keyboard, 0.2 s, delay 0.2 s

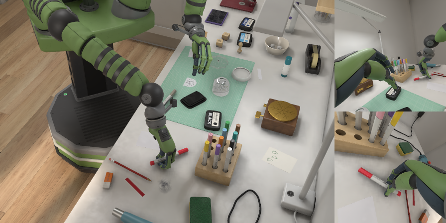R -2 1080 856, -17 98 10, 53 17 -83, 7, tips 14 31 147, 23 53 144, 5 53 144. L 133 946 1170, -8 65 -76, -45 66 61, 35, tips 15 -16 147, 23 -66 144, 6 -66 144. Camera 1097, 1 70 71, 100 -2 0

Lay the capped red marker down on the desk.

R> x7 L> x1
